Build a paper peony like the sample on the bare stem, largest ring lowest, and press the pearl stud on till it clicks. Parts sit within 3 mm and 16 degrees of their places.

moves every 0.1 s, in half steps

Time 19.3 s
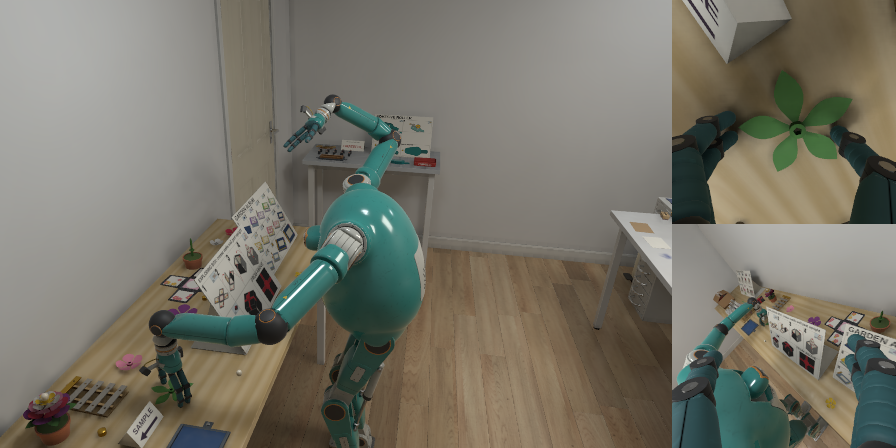C525 R466629708446550432444539573126t500425646i512574647m488574647e557641765 L387764527500600500428500569095t500556646i512444647m488444647e461699518

Li500512500m500512500
Li500512500m500512500
Lt500496499i500512500m500512500
Lt500497499i500512500m500512500
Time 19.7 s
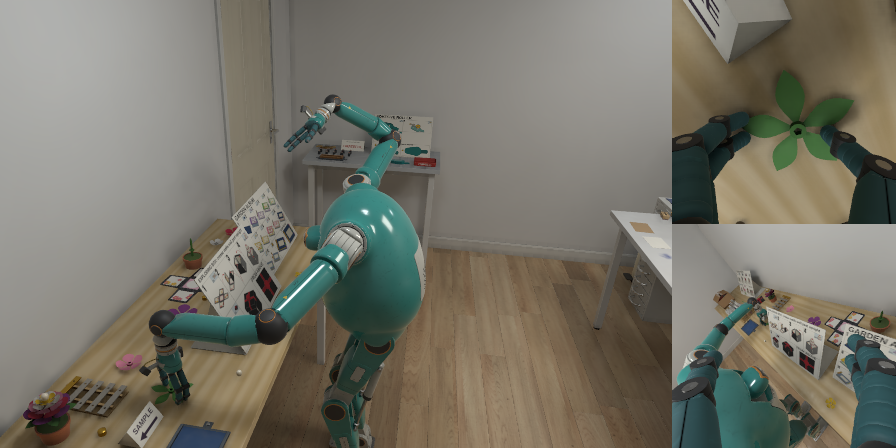C525 R466629708446550432444539573126t500425646i512574647m488574647e557641765 L387764527500600500428500569071t500547646i512458647m488458647e461699518

Lt500495500i500512500m500512500
Lt500493500i500512500m500512500
Lt500491500i500505500m500505500
Lt500488500i500505500m500505500
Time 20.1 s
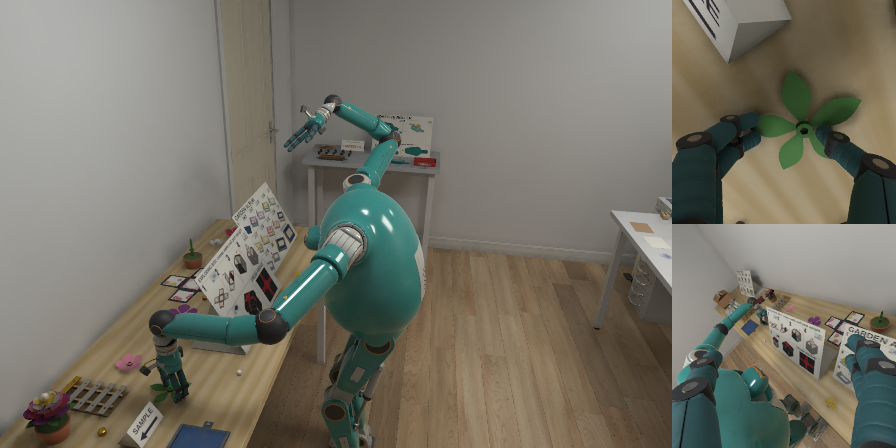C525 R466629708446550432444539573126t500425646i512574647m488574647e557641765 L387763527500600500428500569057t500541646i512466647m488467647e461699518

Lt500488500i500505500m500504500
Lt500488500m500501500
hold
Lt500489499
Lt500496499i500502499m500502499
Li500505499m500505499
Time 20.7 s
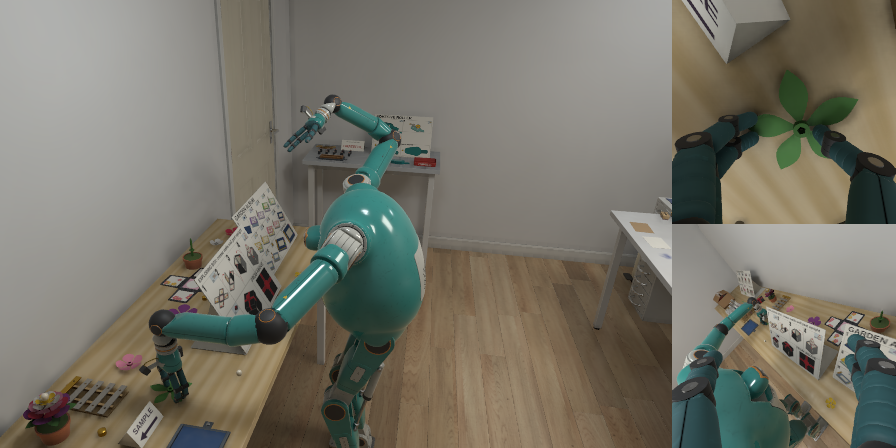C525 R466629708446550432444539573126t500425646i512574647m488574647e557641765 L387763527500600500428500569057t500540646i512465647m488466647e461699518

Lt500494498i500507498m500506498
Lm500506499
Li500506499
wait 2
L502478501499500504500
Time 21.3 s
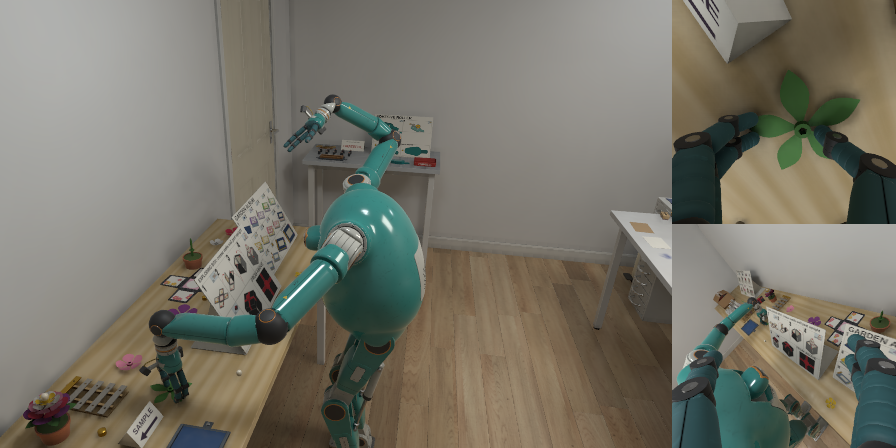C525 R466629708446550432444539573126t500425646i512574647m488574647e557641765 L387764527500600500428500569057t500540645i512465647m488466647e461699518

L502456501496500507500
L502446501493502517500
L501446502491502524500
L503436505489502528500
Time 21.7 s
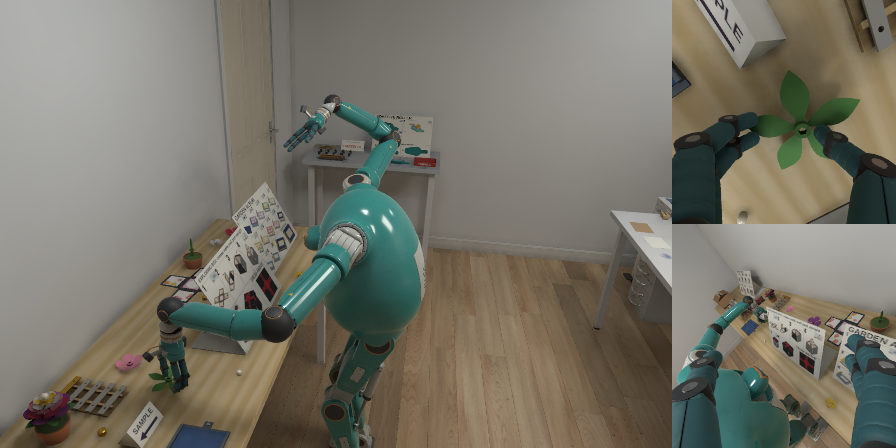C525 R466629708446549432444539573126t500425646i512574647m488574647e557641765 L387753527488599495429495570057t500540645i512465647m488466647e467692512

L502428509490504526500
L499418510492504519500
L498410512495504509500
L498408512496506505500
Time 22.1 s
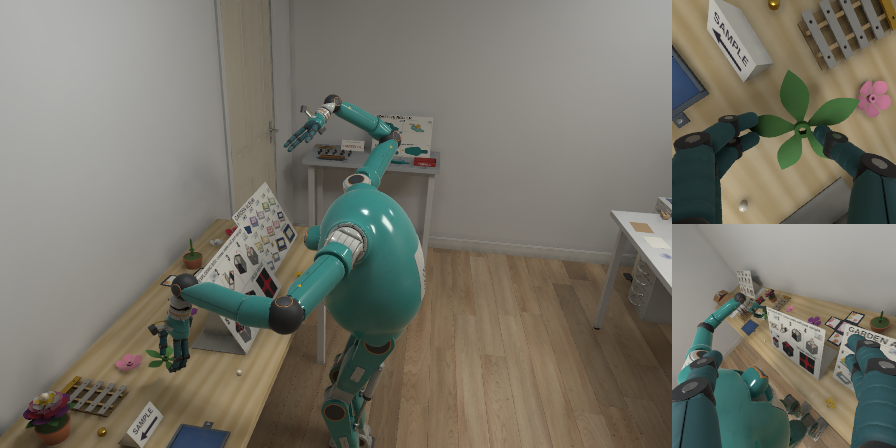C525 R466629708446549432444539573126t500425646i512574647m488574647e557641765 L387734529473596489432489573057t500540645i512465647m488466647e472682508

L497412511496506505500
L499422510496504505500
L502436509496502507500
L502454507496502507500
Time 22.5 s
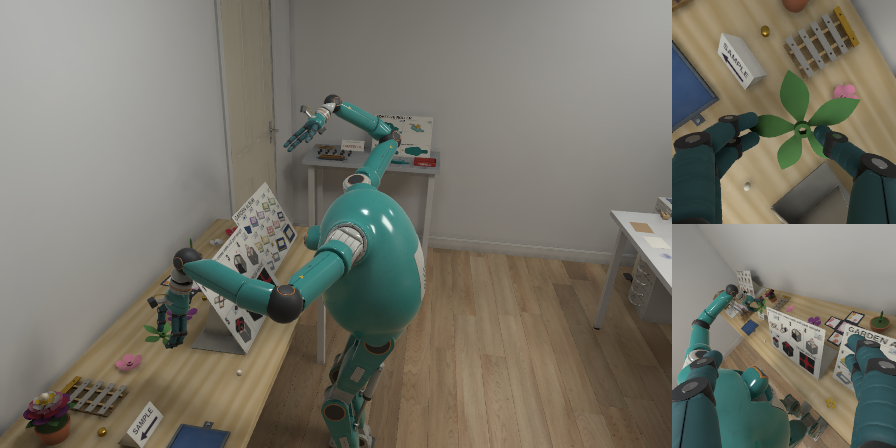C525 R466629708446550432444539573126t500425646i512574647m488574647e557641765 L386717532468594487435488575057t500540645i512465647m488466647e472674508

L501468504496502505500
L499482502
hold
hold
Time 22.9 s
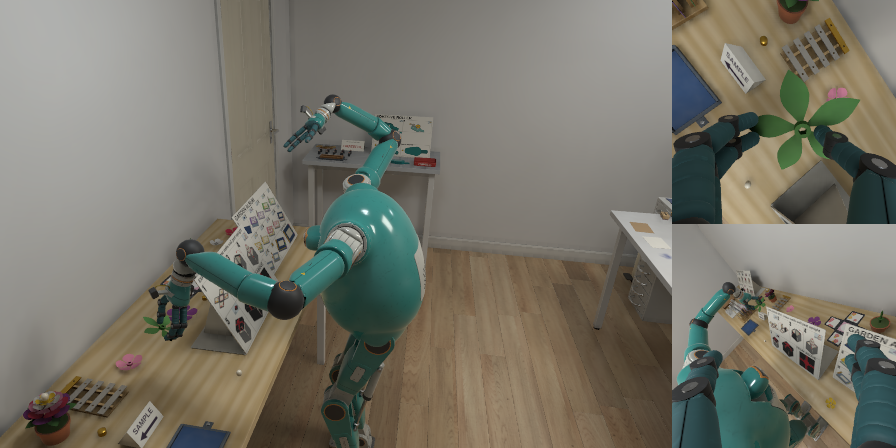C525 R466629708446550432444539573126t500425646i512574647m488574647e557641765 L387712532465593486436488576057t500540645i512465647m488466647e472672507

hold
B500500498
B501500492
B501499483
B502498473
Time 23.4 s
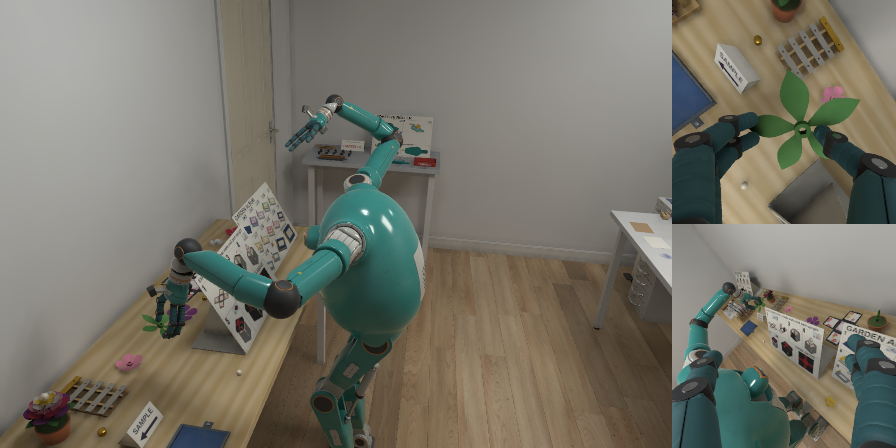C525 R467629709444550433446539574126t500425646i512574647m488574647e560641765 L384713536465593487438488578057t500540645i512465647m488466647e469672509

B503498464
B503498456
B504498449
B504497443
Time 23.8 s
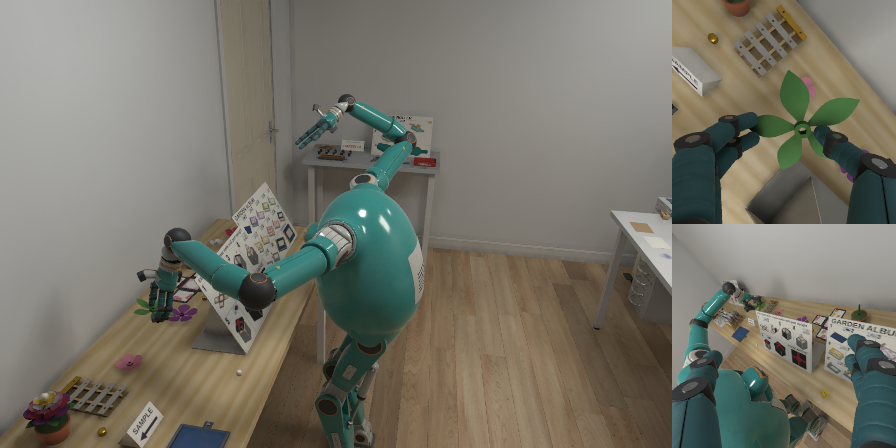C525 R476629717436550441456539581126t500425646i512574647m488574647e575641760 L370712556464593491449488585057t500540645i512465647m488466647e451672519

B505497437
B505496431
B505496427
B505496424
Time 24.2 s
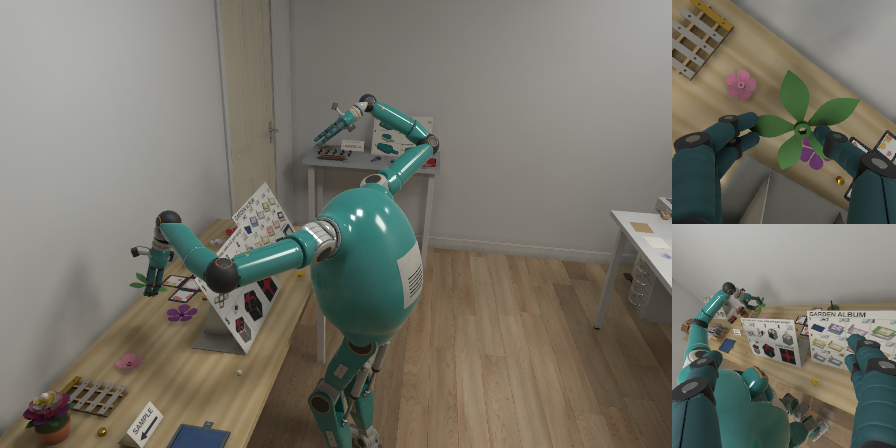C525 R491629728425549456474539588126t500425646i512574647m488574647e598641748 L354713592463593499468488594057t500540645i512465647m488466647e425672538

B506496422
B506496421
B506496421
B505496421
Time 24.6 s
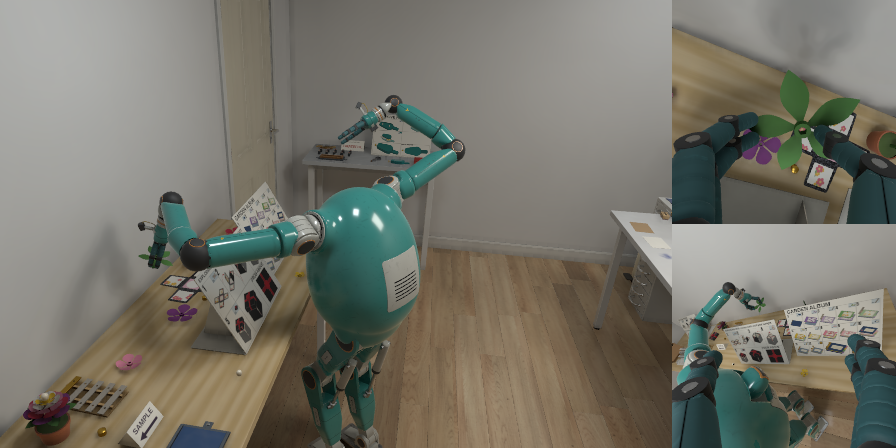C525 R511629735417549475496539592126t500425646i512574647m488574647e620641729 L346713637464593508491488599057t500540645i512465647m488466647e402672568

B505496424
B505496427
L500500500502500501500 B505496431
B505497436
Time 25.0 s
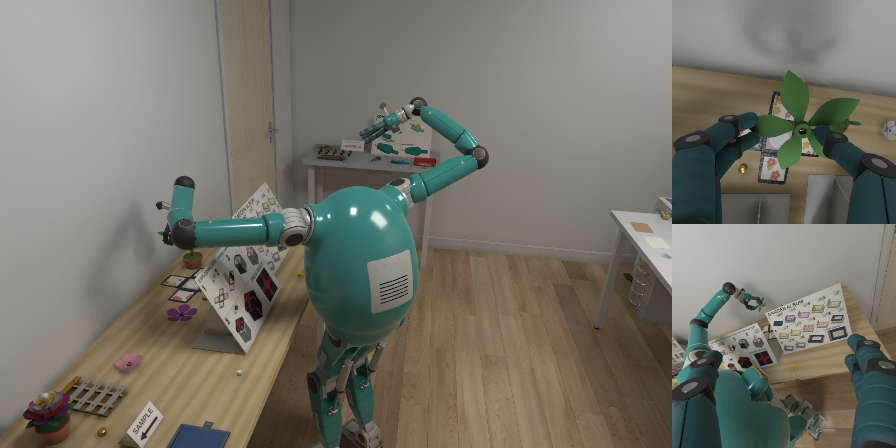C525 R532629737413549495517539590126t500425646i512574647m488574647e636641707 L348713680466593516514488598057t500540645i512465647m488466647e387672599

B505497442
B504497449
B503498457
B502498465
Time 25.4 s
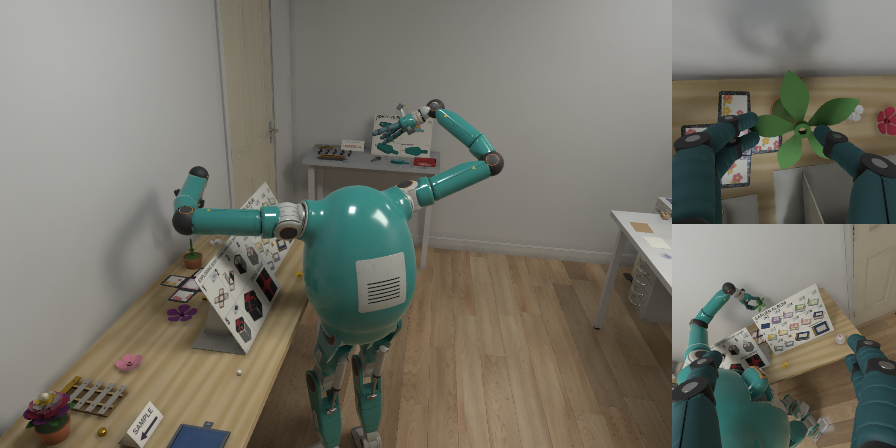C525 R546629737414549509532539586126t500425646i512574647m488574647e644641690 L355713709469593522530488595057t500540645i512465647m488466647e381672623

B502499473
B501499481
B501500491
hold
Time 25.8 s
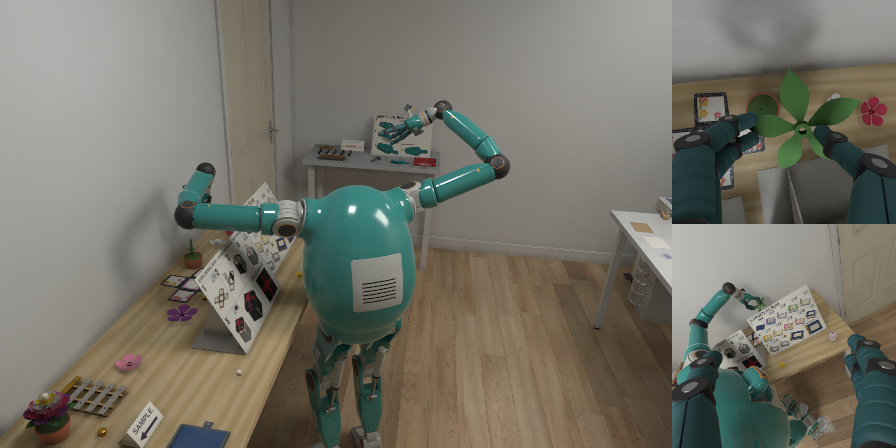C525 R551629735414549514537539584126t500425646i512574647m488574647e646641683 L359713720471593524535487593057t500540645i512465647m488466647e379672632

L500500500
hold
hold
hold
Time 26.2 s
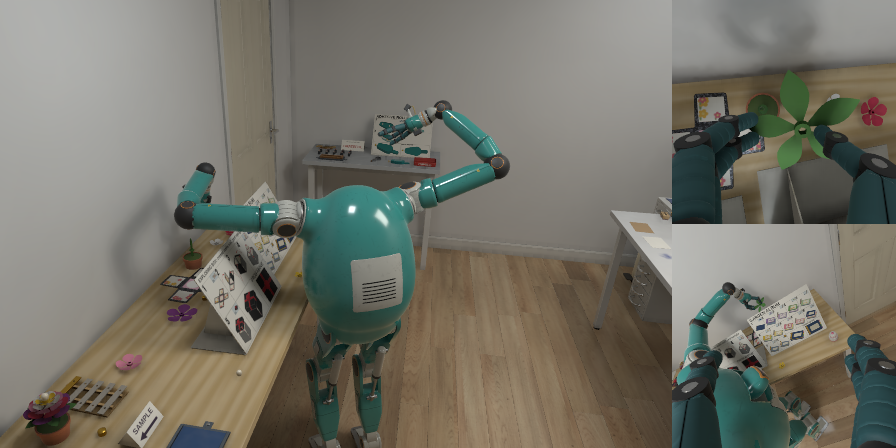C525 R551629735414550514537539584126t500425646i512574647m488574647e646641683 L359712719471593524535487593057t500540645i512465647m488466647e379672632

Le501488498
Le502470499
Le504464495
Le505464497
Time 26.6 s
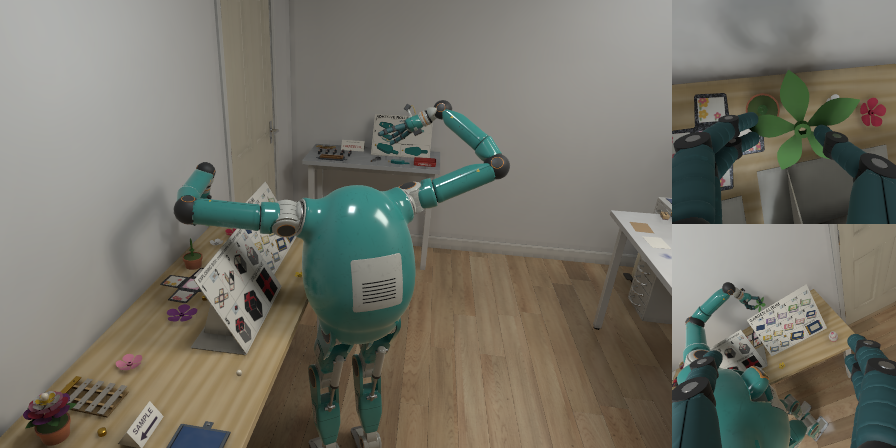C525 R551629735414550514537539584126t500425646i512574647m488574647e646641683 L359713719471593524535487593057t500540645i512465647m488466647e380667631

Le505466497
Le503472497
Le503478503
hold
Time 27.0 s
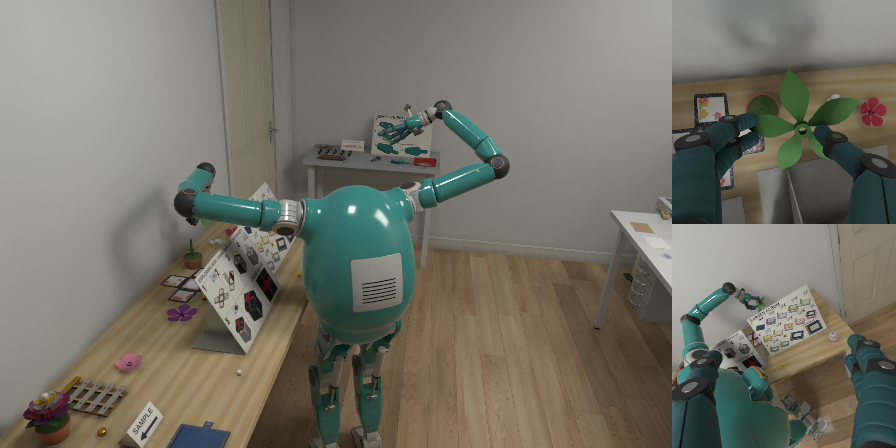C525 R551629735414550514537539584126t500425646i512574647m488574647e646641683 L359712719471593524535487593057t500540645i512465647m488466647e381660631

hold
hold
L503510503494504494500
L508522507486506490500
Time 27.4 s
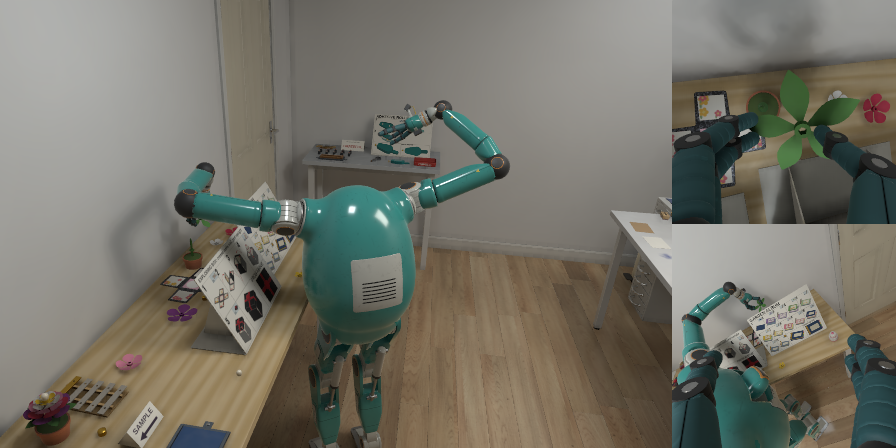C525 R551629735414549514537539584126t500425646i512574647m488574647e646641683 L360714720474594521537489592057t500540645i512465647m488466647e381661632

L511530512481508486500
L510530514478510483500
L512530514477512480500
L513530512479512481500
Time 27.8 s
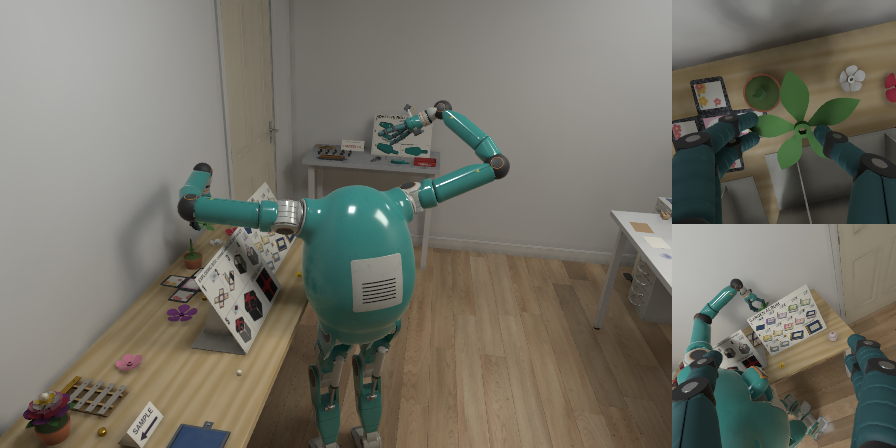C525 R551629735414550514537539584126t500425646i512574647m488574647e646641683 L363721722488599507543499590057t500540645i512465647m488466647e379670643

L513528512481512482500
L512524510484510485500
L508520509489506488500
L506516506492504493500
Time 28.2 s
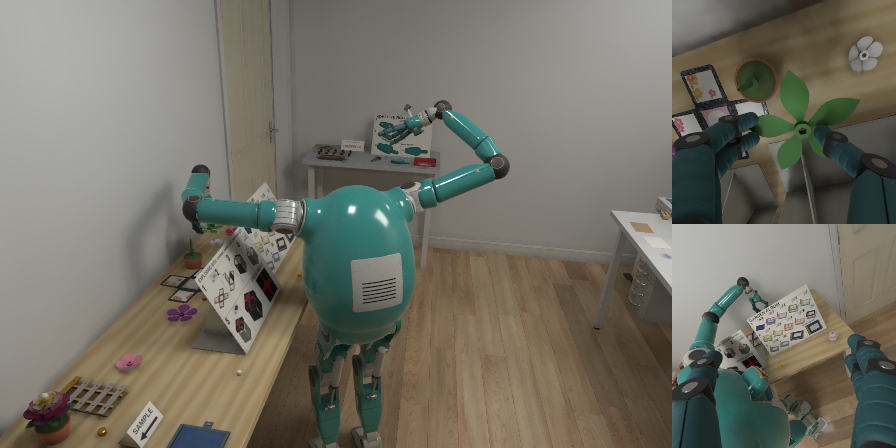C525 R551629735414550514537539584126t500425646i512574647m488574647e646641683 L365726724500600496549503587057t500540645i512465647m488466647e380675653

hold
hold
L500500500501500498500
hold
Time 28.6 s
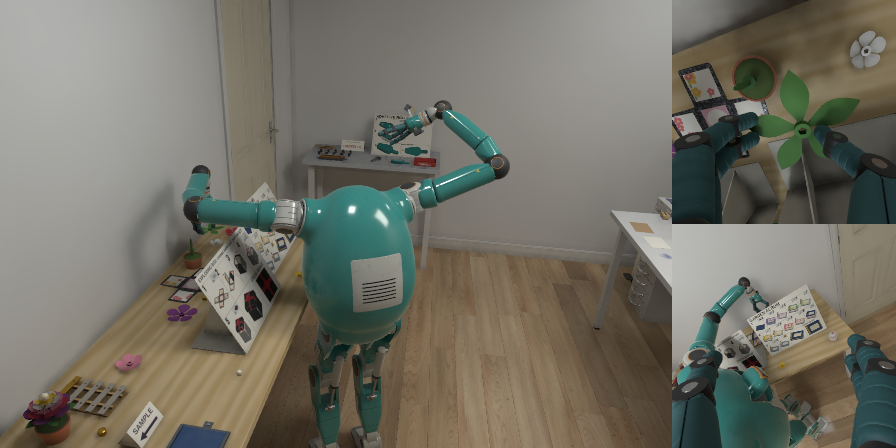C525 R551629735414550514537539584126t500425646i512574647m488574647e646641683 L366727724501600495550504587057t500540645i512465647m488466647e380676654

L500500500500500500500
L496498499
L483486493499506502500
L467476484501514504500
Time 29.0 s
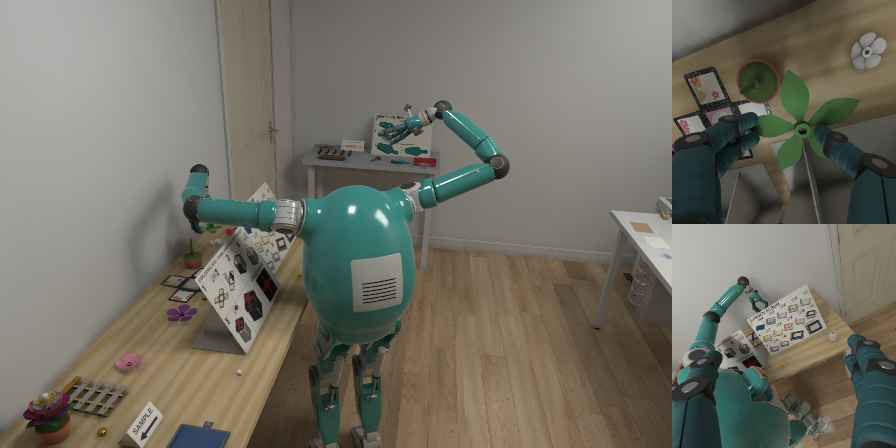C525 R551629735414550514537539584126t500425646i512574647m488574647e646641683 L363725723500600495553505585057t500540645i512465647m488466647e380675654

L458476473500518506500
L453484463499520504500
L453498463499522502500
L455510468500520500500
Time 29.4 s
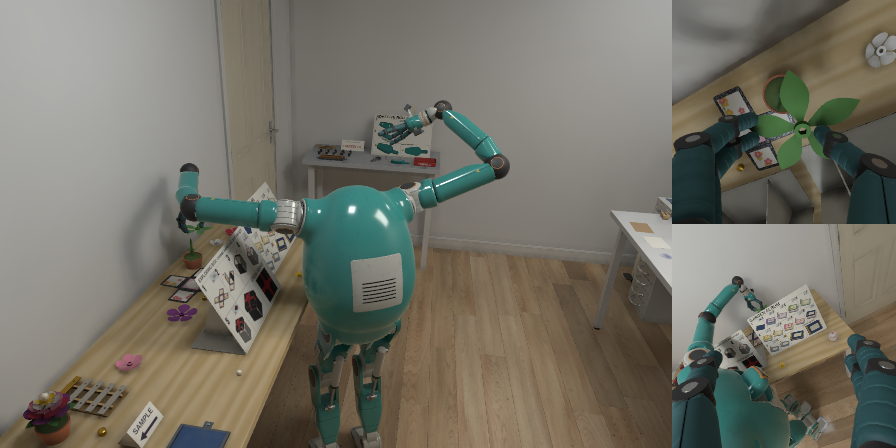C525 R551629735414549514537539584126t500425646i512574647m488574647e646641683 L353723715496600495565506576057t500540645i512465647m488466647e379672649

L459522475499516498500
L466528481499514496500
L480522490501508496500
L493510496501504498500
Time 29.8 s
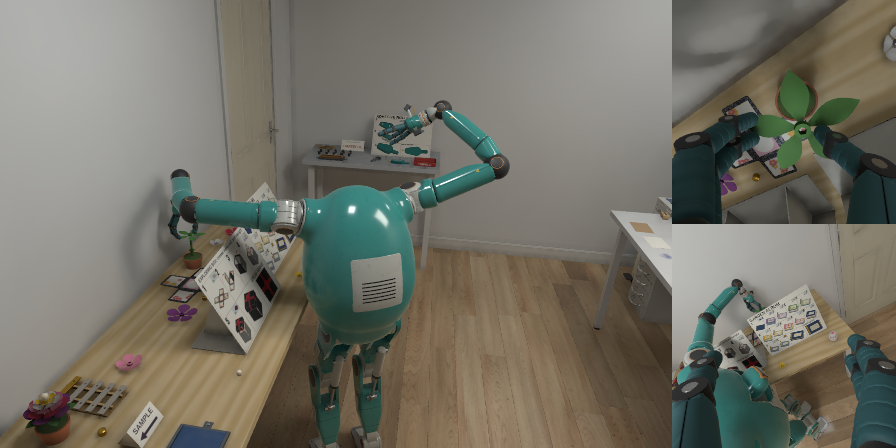C525 R551629735414550514537539584126t500425646i512574647m488574647e646641683 L347727712499600495571504570057t500540645i512465647m488466647e379673647

hold
L500502500499500502500
hold
hold
hold
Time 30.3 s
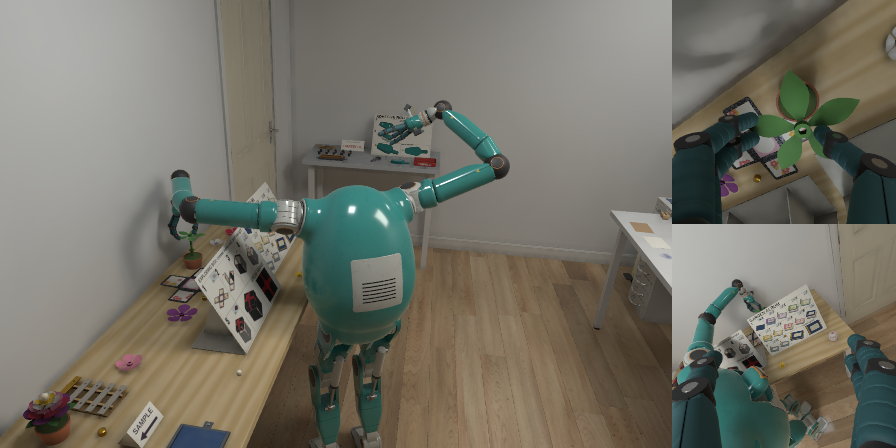C525 R551629735414550514537539584126t500425646i512574647m488574647e646641683 L347728712498600495572505570057t500540645i512465647m488466647e379673647

L500504500501500498500
L500508500
L500510500
L500508500501500498500
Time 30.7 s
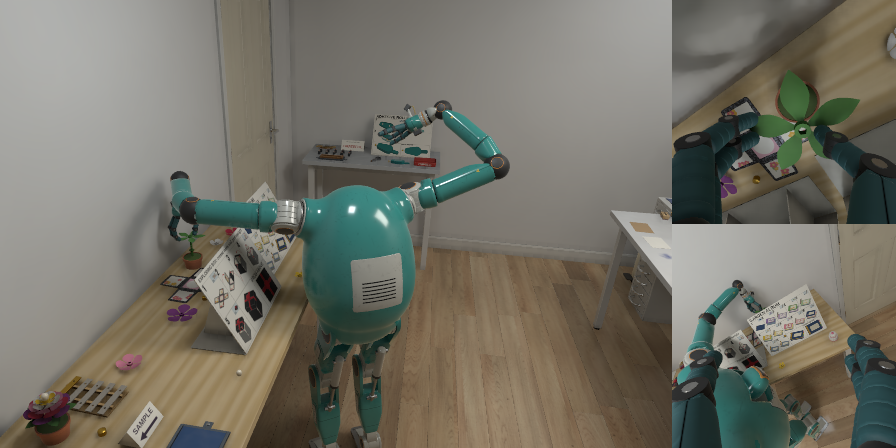C525 R551629735414550514537539584126t500425646i512574647m488574647e646641683 L347729712499600495572504570057t500540645i512465647m488466647e379674647

L500510500
L500510500
L500510500
L500510500
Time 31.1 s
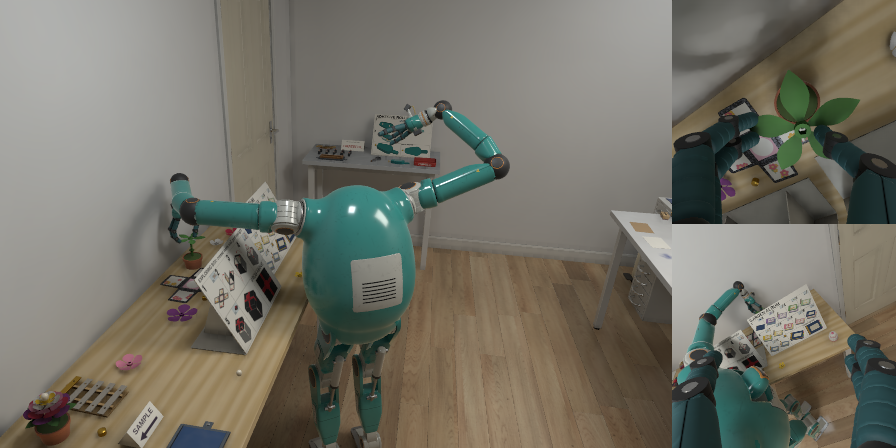C525 R551629735414550514537539584126t500425646i512574647m488574647e646641683 L347731712500600495572503570057t500540645i512465647m488466647e379675647

L500512500
L500512500
L500510500
L500510500
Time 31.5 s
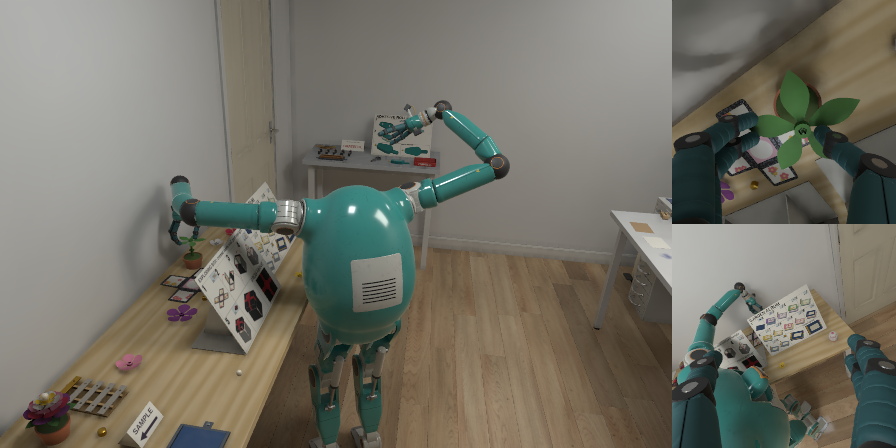C525 R551629735414550514537539584126t500425646i512574647m488574647e646641683 L347734712500600495572503570057t500540645i512465647m488466647e379676647

L500510500
L500510500
L500512500
L500512500
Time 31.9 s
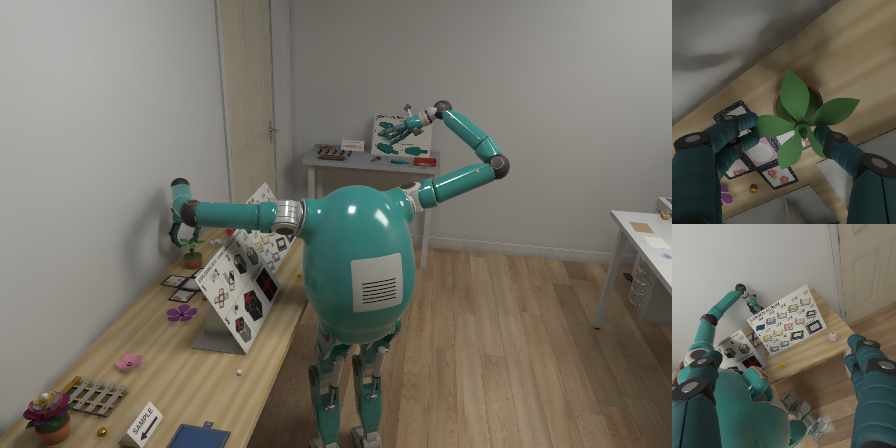C525 R551629735414550514537539584126t500425646i512574647m488574647e646641683 L347736712500600495572504570057t500540645i512465647m488466647e379677647

L500510500
L500510500
L500512500
L500512500
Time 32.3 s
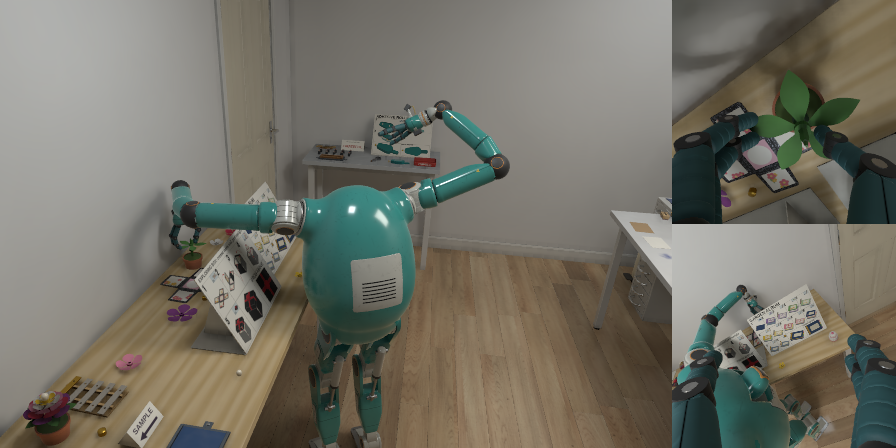C525 R551629735414550514537539584126t500425646i512574647m488574647e646641683 L347739712500600495572504570057t500540645i512465647m488466647e379678647

L500510500
L500510500
L500510500
L500510500
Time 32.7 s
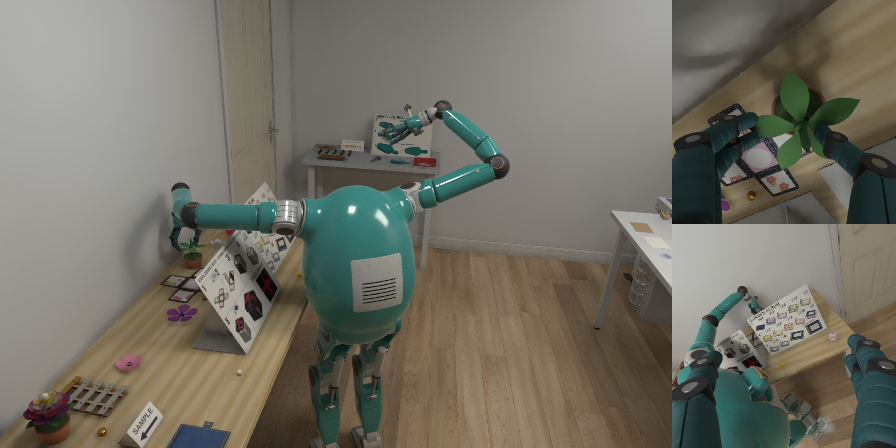C525 R551629735414550514537539584126t500425646i512574647m488574647e646641683 L347741712500600495572504570057t500540645i512465647m488466647e379679647

L500510500
L500512500
L500512500
L500510500
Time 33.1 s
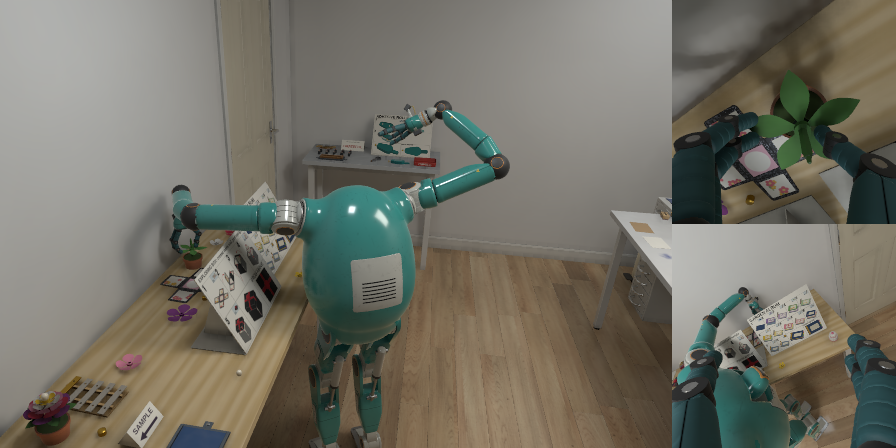C525 R551629735414550514537539584126t500425646i512574647m488574647e646641683 L347744712500600495572504570057t500540645i512465647m488466647e379680647

L500510500
L500510500
L500500500
hold
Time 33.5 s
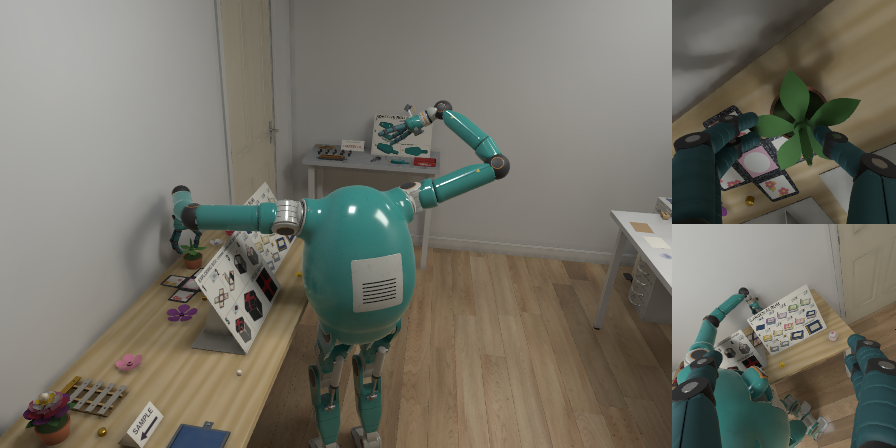C525 R551629735414550514537539584126t500425646i512574647m488574647e646641683 L347744712500600495572503570057t500540645i512465647m488466647e379680647

hold
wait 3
Lt500496500i500503500m500502500
L502500501t500507501i500491501m500490501
Lt500519501i500478501m500477501
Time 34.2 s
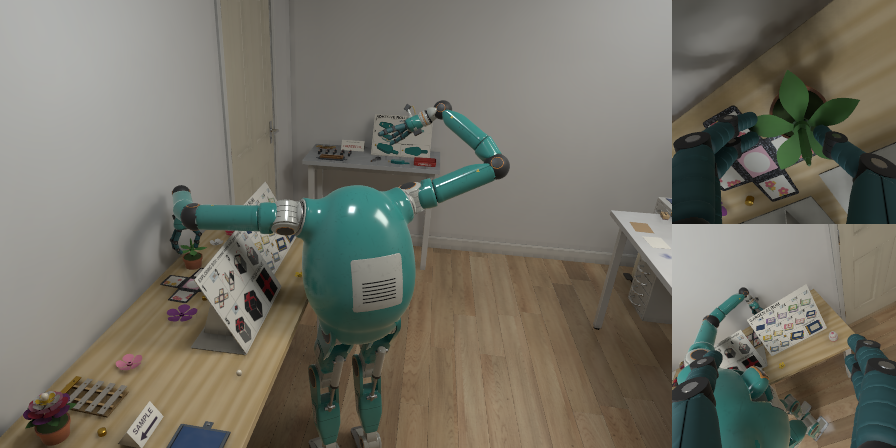C525 R551629735414550514537539584126t500425646i512574647m488574647e646641683 L347744712500600495572504570062t500542646i512462647m488463647e379680647

L501500502t500521500i500473500m500473500
L501500502t500522499i500479499m500480499
L501494502t500510499
L500472500t500504499i500497499m500496499
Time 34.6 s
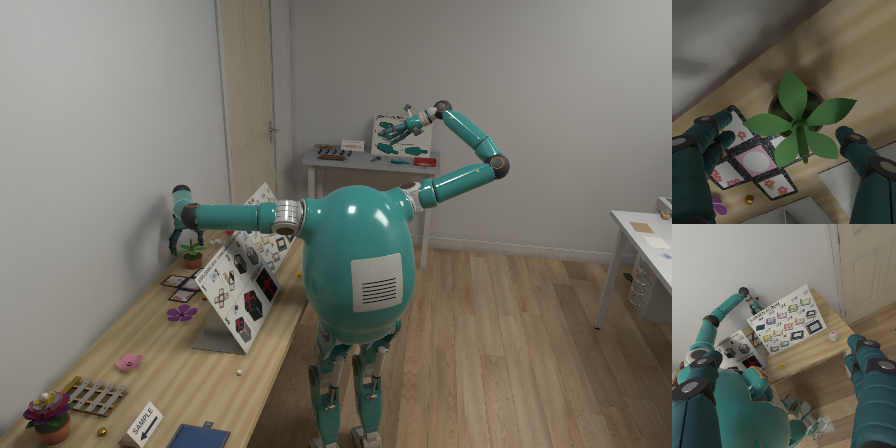C525 R551629735414550514537539584126t500425646i512574647m488574647e646641683 L347743712500600495572504570108t500564646i512438647m488439647e379680648

L500448500t500499500
L500432500
L502430499
L504444487501498504500
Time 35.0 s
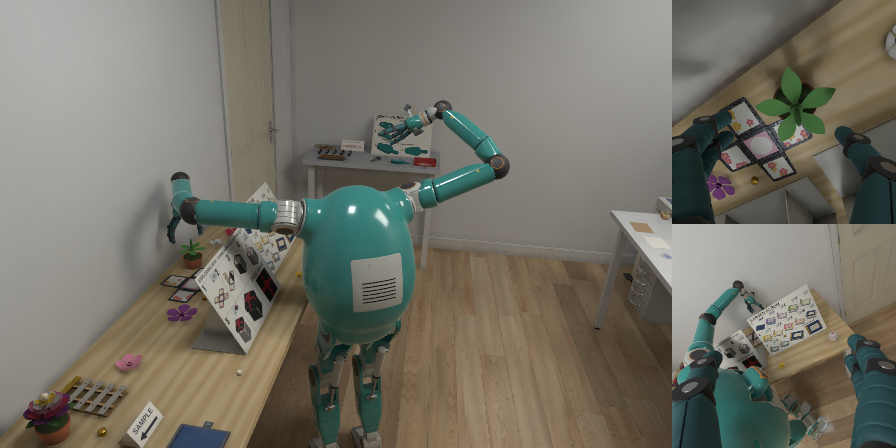C525 R551629735414550514537539584126t500425646i512574647m488574647e646641683 L348728712499600496572504570108t500563646i512438647m488438647e379674647

L506462473503498509500
L512470447509496517500
L519472424513494525500
L523482411512494529500
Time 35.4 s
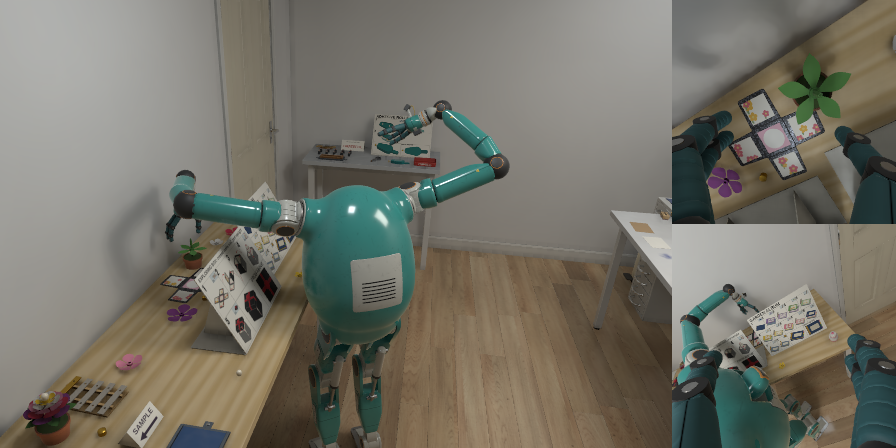C525 R551629735414550514537539584126t500425646i512574647m488574647e646641683 L350722699483598503568510573108t500563646i512438647m488438647e381661629

L527498406510494528500
L527514404506492521500
L523522403502492509500e562408460
L519528403498492501500
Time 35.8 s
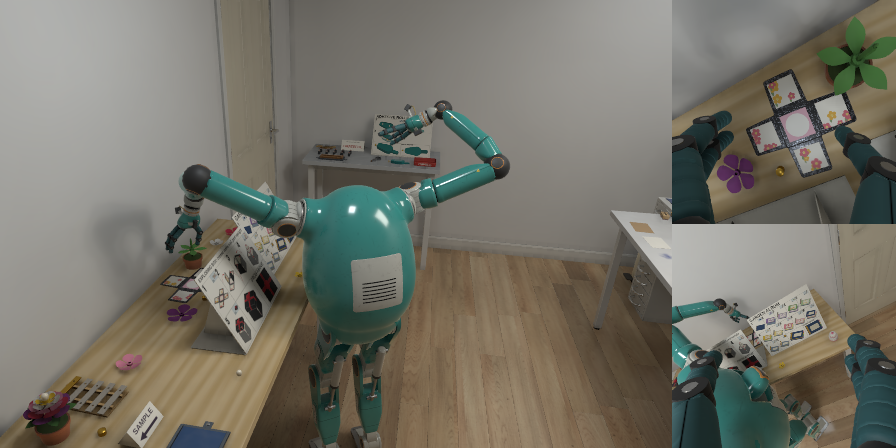C525 R551629735414549514537539584126t500425646i512574647m488574647e646641683 L355725678469595504562517577108t500563646i512438647m488438647e395634615

L516532405496490499500
L516536405495490496500
L516534405493490496500
L515532404494492492500
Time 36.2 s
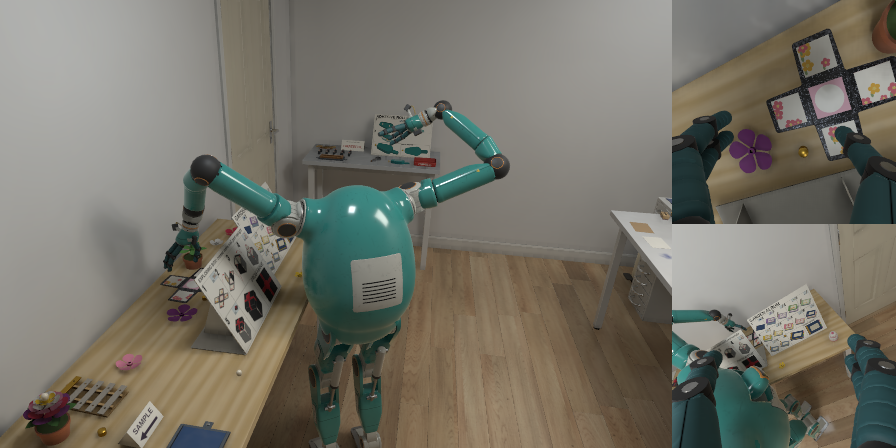C525 R551629735414550514537539584126t500425646i512574647m488574647e646641683 L359733656472596498557518580108t500563646i512438647m488438647e403625612

L515534404496492486500
L514534406499492483500
L511534409501492482500
L510530419503494484500
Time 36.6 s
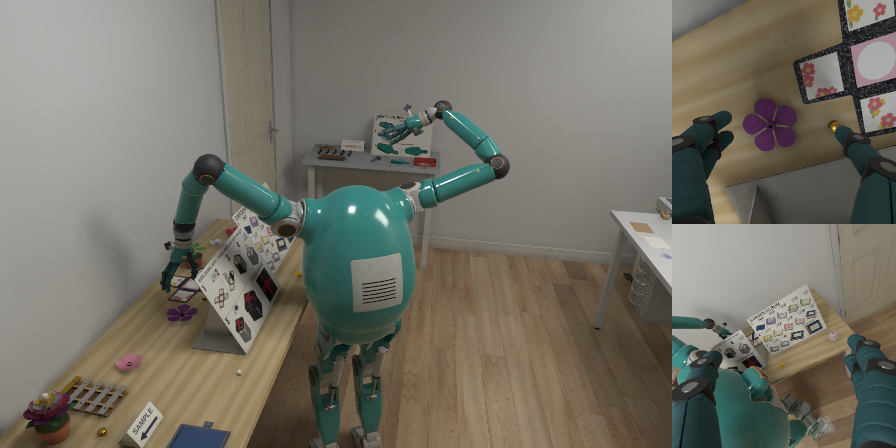C525 R551629735414549514537539584126t500425646i512574647m488574647e646641683 L362740636484599497554511583108t500563646i512438647m488438647e407623609

L508524431503496490500
L506518447502498494500
L505512464501498498500
L503506482
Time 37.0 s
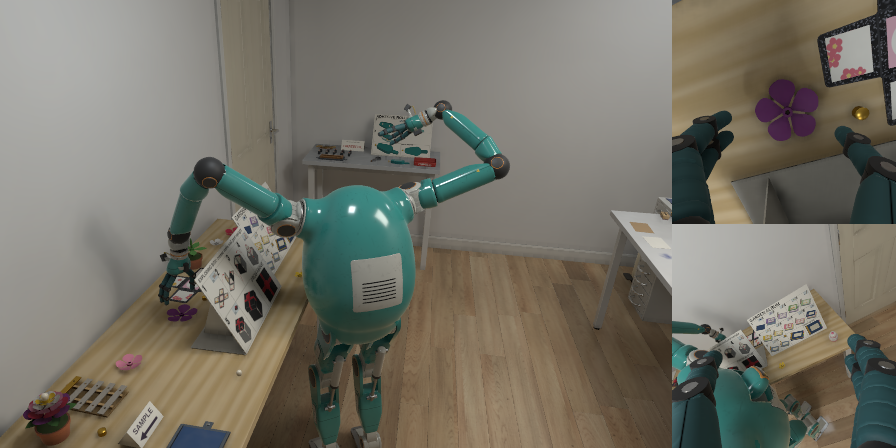C525 R551629735414549514537539584126t500425646i512574647m488574647e646641683 L364744625487599498553508585108t500563646i512438647m488438647e408624605

hold
hold
hold
L496518499499500496500t500498500i500501500m500501500
L492540498498500493500t500494501i500504501m500504501
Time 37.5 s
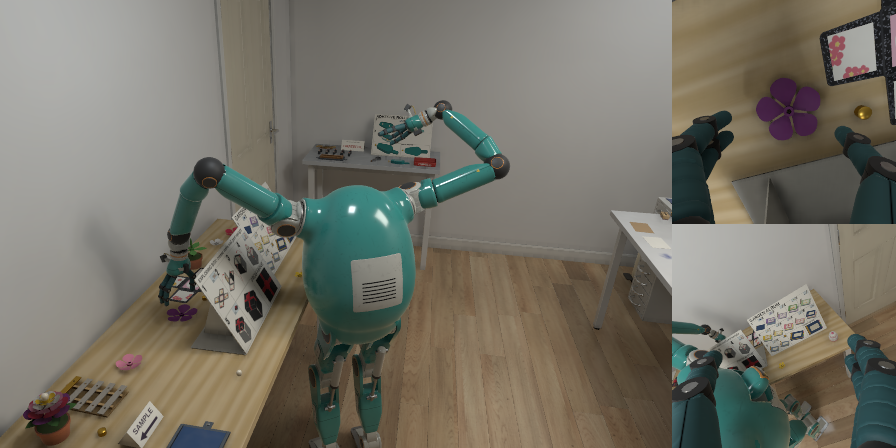C525 R551629735414549514537539584126t500425646i512574647m488574647e646641683 L364745625489599498553508585107t500563646i512438647m488438647e407626605

L492552500499500489500t500498500i500501500m500501500
L494556500497500489500t500496501i500503501m500503501
L496550499497500491500t500496500i500503500m500503500
L499540498498500493500t500501500i500500499m500500499
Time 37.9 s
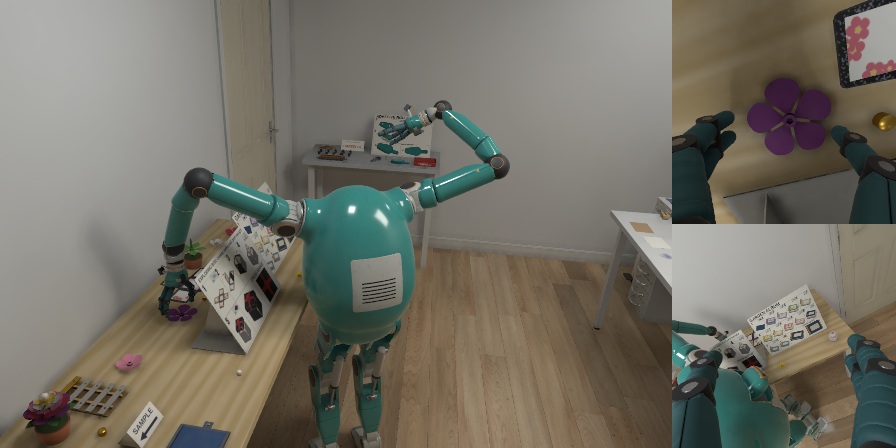C525 R551629735414550514537539584126t500425646i512574647m488574647e646641683 L362757624497600496553505584100t500558646i512441647m488441647e398635608

L500528500t500498500i500502500m500502500
L500520500t500501500i500499500m500499500
L500510500t500502499
hold
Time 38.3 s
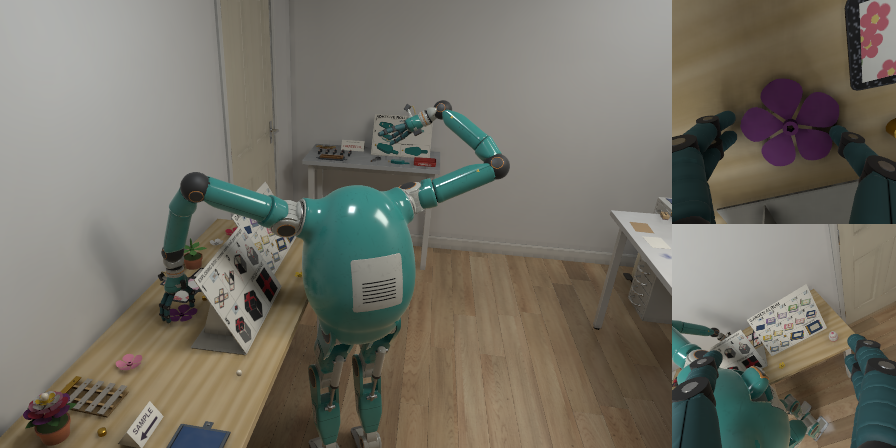C525 R551629735414550514537539584126t500425646i512574647m488574647e646641683 L362762624498600496553504584100t500558646i512441647m488441647e395638609

hold
L500500500
Lt500495500i500503500m500503500
Lt500487500i500511499m500511499
L502502501
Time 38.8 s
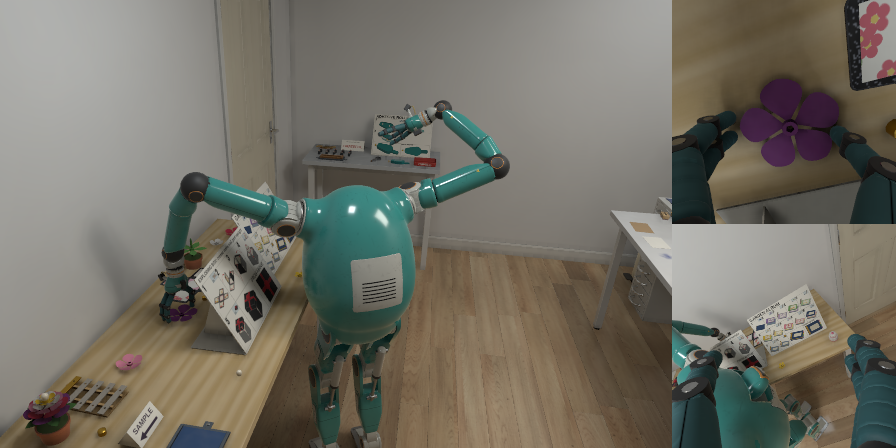C525 R551629735414550514537539584126t500425646i512574647m488574647e646641683 L362762624498600496553505584094t500555645i512444647m488444647e395638609

Li500511500m500511500
Lt500496500i500513500m500513500
Lt500497500i500513500m500513500
Lt500495500i500505500m500505500
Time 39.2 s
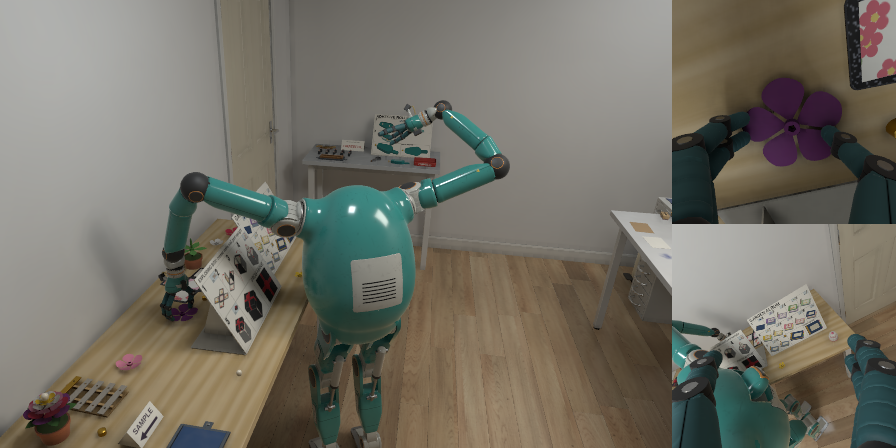C525 R551629735414550514537539584126t500425646i512574647m488574647e646641683 L363762625498600496553505584074t500549645i512458647m488457647e395638609

Lt500502500i500501500m500501500
Lt500498500i500502500m500502500
L500498500m500503500
L500484500
L499470504
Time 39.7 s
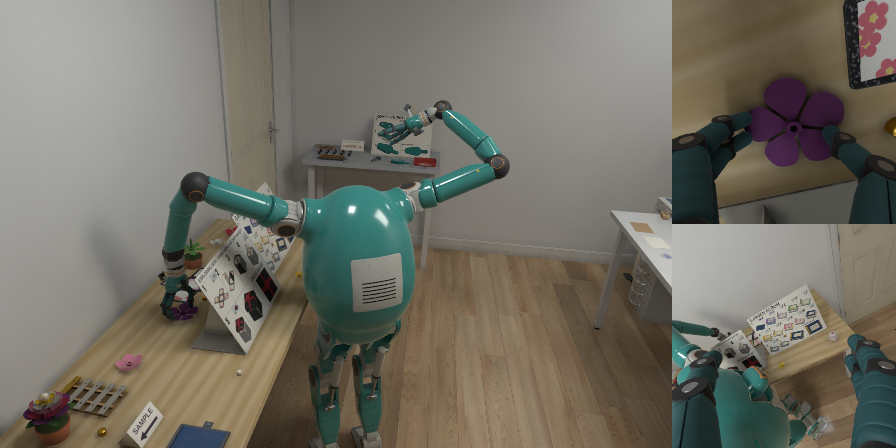C525 R551629735414550514537539584126t500425646i512574647m488574647e646641683 L363761625498600496553505584074t500550645i512459647m488458647e396637609

L495462515501496502500e519482487
L493460531501494504500e516484490
L488456555502492509500
L481454576502490513500
